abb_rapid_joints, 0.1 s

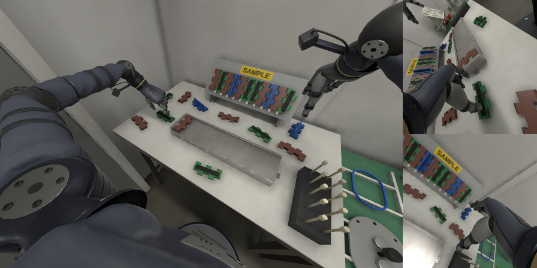R joints 92 28 -65 100 -119 101 -117, 569 -81 273, 0 0 -100, 100 0 0, 96, tips 15 -12 123, 21 106 124, 4 106 125, -13 107 122, -28 104 102. L joints 85 79 -92 76 130 -75 -102, 491 473 75, 21 0 -98, -3 100 0, 52, tips 15 -1 125, 15 -92 126, 6 -44 74, -9 -40 66, -22 -39 59. Torso joints 676. Base. Head 29 50. Camera 118 37 523, 57 31 -76, 48 -88 0
T_ROB_R: MoveAbsJ [92.3,27.5,-65.5,100.0,-119.2,100.8,-117.0], vmax, fine, tool0;
T_ROB_R: g_MoveTo 96.0;
T_ROB_R: Set_thumb [14.9,-12.0,123.1];
T_ROB_R: Set_index [21.1,105.6,124.2];
T_ROB_R: Set_middle [4.0,106.3,125.3];
T_ROB_R: Set_ring [-12.5,106.7,121.6];
T_ROB_R: Set_little [-28.1,104.4,102.2];
T_ROB_L: MoveAbsJ [84.7,78.6,-91.9,76.2,129.6,-75.1,-102.2], vmax, fine, tool0;
T_ROB_L: g_MoveTo 52.1;
T_ROB_L: Set_thumb [15.3,-0.8,124.6];
T_ROB_L: Set_index [15.2,-92.2,125.7];
T_ROB_L: Set_middle [6.2,-43.7,74.0];
T_ROB_L: Set_ring [-9.5,-40.2,65.9];
T_ROB_L: Set_little [-21.5,-38.7,59.4];
Set_torso [675.6];
Set_base [0.0,0.0,0.0];
Set_head [28.5,49.8];

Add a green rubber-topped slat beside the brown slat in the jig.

T_ROB_R: MoveAbsJ [92.4,27.5,-65.4,100.0,-119.2,100.9,-117.0], vmax, fine, tool0;
T_ROB_L: MoveAbsJ [83.5,74.8,-92.9,67.8,131.3,-81.8,-113.8], vmax, fine, tool0;
T_ROB_L: g_MoveTo 52.3;
T_ROB_L: Set_thumb [15.2,-0.5,124.5];
T_ROB_L: Set_middle [6.3,-43.4,73.9];
T_ROB_L: Set_ring [-9.5,-40.4,65.3];
T_ROB_L: Set_little [-21.4,-38.6,59.4];
Set_base [-0.1,0.0,0.0];
